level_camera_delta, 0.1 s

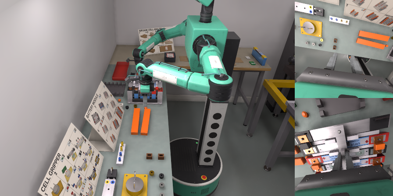R -53 903 1702, 5 100 0, 3 0 100, 12. L -3 700 1027, 0 100 0, 2 0 100, 41. Base. Camera 1056, 1 55 84, 100 -1 0

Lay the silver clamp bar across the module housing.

R501505500500500499488 L500500500500500500500 B500500500
